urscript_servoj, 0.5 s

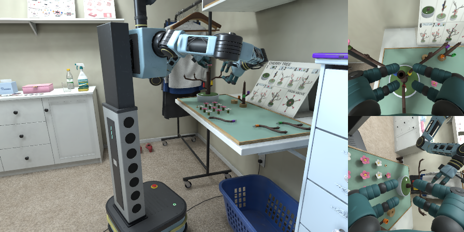R joints 53 83 -62 100 150 -77 -77, 400 -246 1031, -11 90 -42, 23 44 87, 24, tips 19 -20 109, 19 20 109, -19 21 109, -19 -21 109. L joints 39 2 -37 114 11 -99 112, 533 -10 1061, 67 -26 -69, -39 -92 -3, 21, tips 19 18 109, 19 -18 109, -19 -19 109, -19 18 109. Torso joints 710. Base. Camera -526 -1061 1168, 56 78 -29, 80 -59 -3
servoj([0.9268, 1.4405, -1.0895, 1.7511, 2.6151, -1.3492, -1.3415]) # right
rq_move(201) # right
set_thumb([0.019, -0.020, 0.109]) # right
set_index([0.019, 0.020, 0.109]) # right
set_middle([-0.019, 0.021, 0.109]) # right
set_ring([-0.019, -0.021, 0.109]) # right
servoj([0.6799, 0.0335, -0.6505, 1.9877, 0.1837, -1.7285, 1.9573]) # left
rq_move(208) # left
set_thumb([0.019, 0.018, 0.109]) # left
set_index([0.019, -0.018, 0.109]) # left
set_middle([-0.019, -0.019, 0.109]) # left
set_ring([-0.019, 0.018, 0.109]) # left
set_torso([0.710])
set_base([0.000, 0.000, 0.0000])

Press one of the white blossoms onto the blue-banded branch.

servoj([0.9268, 1.4406, -1.0896, 1.7519, 2.6147, -1.3477, -1.3415]) # right
rq_move(199) # right
set_middle([-0.019, 0.020, 0.109]) # right
set_ring([-0.019, -0.020, 0.109]) # right
servoj([0.4993, 0.0776, -0.8374, 2.0798, 0.2616, -1.5520, 1.8539]) # left
rq_move(207) # left
set_index([0.019, -0.019, 0.110]) # left
set_ring([-0.019, 0.019, 0.109]) # left
